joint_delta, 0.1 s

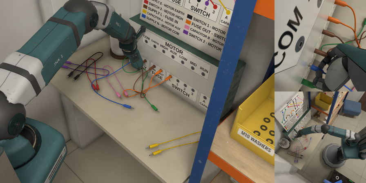R joints 8 73 61 26 130, 780 -91 873, 69 36 -62, -37 -56 -74, 0, tips 17 36 106, 18 56 109, 7 45 63. Torso joints 759. Base. Camera -258 -393 1717, 69 19 -70, 27 -96 1

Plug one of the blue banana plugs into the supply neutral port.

R498482559414551500t503518489i505481486m500500500 B500500500
